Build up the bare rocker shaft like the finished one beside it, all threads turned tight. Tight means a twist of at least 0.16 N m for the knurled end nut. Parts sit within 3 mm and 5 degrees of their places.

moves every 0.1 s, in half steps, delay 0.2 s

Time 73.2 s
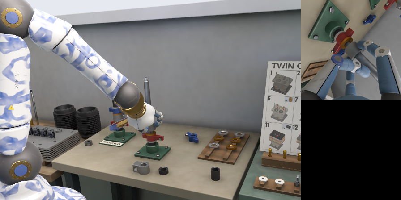C516 R491599492519566573516425564037t500529602i523511649m477511649e426502424

hold
hold
hold
Ri509505500m491505500
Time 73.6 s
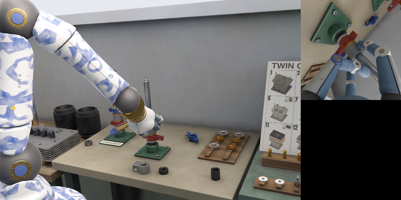C516 R491600492519566573516425564038t500529602i523511649m477512650e427502424

Ri508505500m492505500
Ri508504499m492504499
Ri506504499m494504499
Ri502503499m498502498
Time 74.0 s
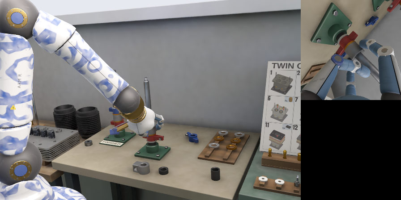C516 R491600492519566573516425564048t500529602i529515649m470516649e427502424

Ri501502499m500501498
Ri499501499
hold
hold
